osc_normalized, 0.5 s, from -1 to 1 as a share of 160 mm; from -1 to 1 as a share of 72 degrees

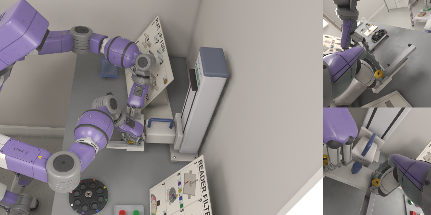R 580 -31 905, 0 0 -100, 99 -14 0, 22, tips 15 27 124, 23 63 125, 6 64 125, -10 42 56. L 581 106 906, 1 0 -100, 24 97 1, 21, tips 15 -28 124, 24 -65 125, 7 -64 125, -10 -43 56. Base. Camera 503 -811 2026, 14 64 -76, 99 -5 14

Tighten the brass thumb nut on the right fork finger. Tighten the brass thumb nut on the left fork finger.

[-0.003, -0.001, 0.000, 0.005, -0.001, 0.709, 0.35, 0.001, -0.027, 0.001, -0.001, 0.029, -0.001, 0.002, 0.028, 0.000, 0.000, -0.006, 0.031, -0.001, 0.001, 0.000, 0.002, 0.002, 0.714, 0.34, 0.005, 0.035, 0.001, -0.001, -0.019, 0.000, 0.000, -0.032, 0.001, 0.000, 0.013, 0.049, 0.000, 0.000, 0.000]
